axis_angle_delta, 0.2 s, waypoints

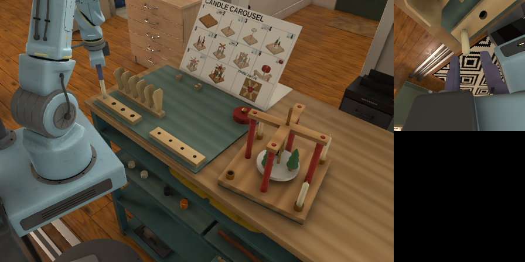R 294 274 127, 0 0 -100, -32 -95 0, 30. Base. Camera -30 -710 710, 45 61 -65, 81 -59 1

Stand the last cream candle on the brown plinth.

position: 0.0 0.0 -1.7
